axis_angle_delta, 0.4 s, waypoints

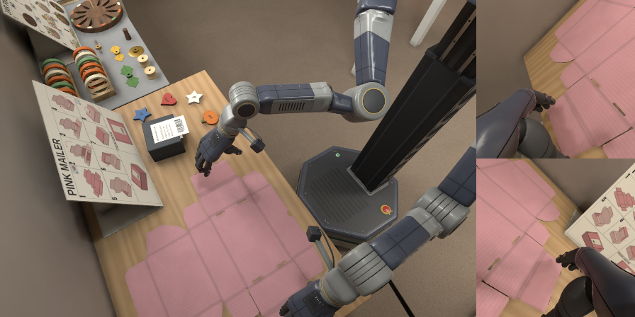R 601 -138 96, -14 -7 -99, 99 -1 -14, 96, tips 15 -12 123, 21 106 124, 4 106 125, -13 107 122, -28 104 102. L 610 282 82, -14 6 -99, -99 -1 14, 96, tips 15 12 123, 21 -106 124, 4 -106 125, -13 -107 122, -28 -104 102. Base. Camera 728 247 832, -21 -44 -87, -87 50 -5

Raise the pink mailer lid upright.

right position: 6.0 1.5 -4.8; rotation: -0.57 0.82 0.01 1.9; thumb: 0.0 0.0 0.0
left position: 5.1 -1.8 -3.6; rotation: 0.61 0.79 0.02 2.3; thumb: 0.0 0.0 0.0
base: 0.0 0.0 0.0
